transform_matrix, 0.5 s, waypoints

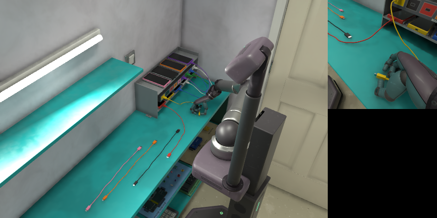R 429 -372 796, -20 40 -90, 89 46 1, 13, tips 18 27 106, 18 66 107, 6 43 74, -10 41 66, -21 39 59. Base. Camera -342 1022 2165, 46 -61 -64, -79 -61 1
matrix: -0.416 0.888 -0.197 0.429 0.795 0.460 0.395 -0.372 0.442 0.007 -0.897 0.796; gripper: 0.013; thumb: 0.018 0.027 0.106; index: 0.018 0.066 0.107; middle: 0.006 0.043 0.074; ring: -0.010 0.041 0.066; little: -0.021 0.039 0.059
base: 0.000 0.000 0.000

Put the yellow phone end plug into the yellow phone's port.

matrix: -0.356 0.900 -0.251 0.424 0.825 0.429 0.368 -0.374 0.439 -0.076 -0.895 0.798; gripper: 0.003; thumb: 0.018 0.035 0.104; index: 0.019 0.058 0.105; middle: 0.006 0.043 0.072; ring: -0.010 0.041 0.064; little: -0.021 0.039 0.057
